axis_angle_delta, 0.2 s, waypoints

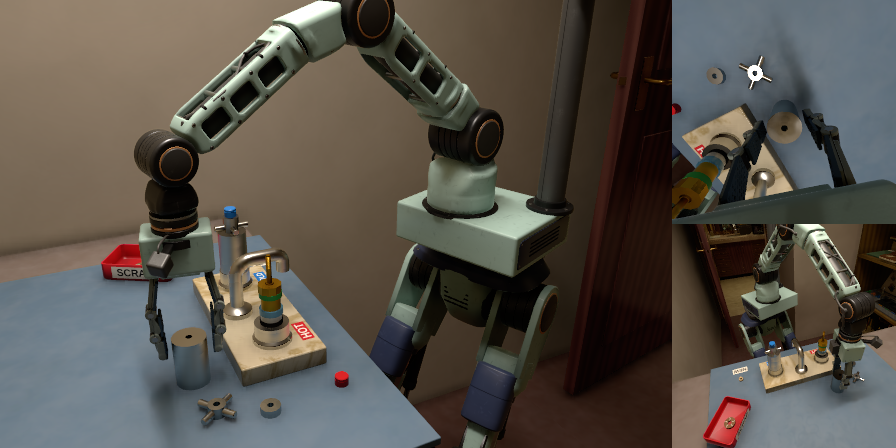R 615 -77 84, -1 0 -100, 86 -52 -1, 66. Base. Camera 992 601 581, -66 -65 -39, -70 71 0

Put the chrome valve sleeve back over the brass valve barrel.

position: 0.0 0.0 0.0; rotation: 0.01 0.03 1.00 0.5; gripper: 5.6
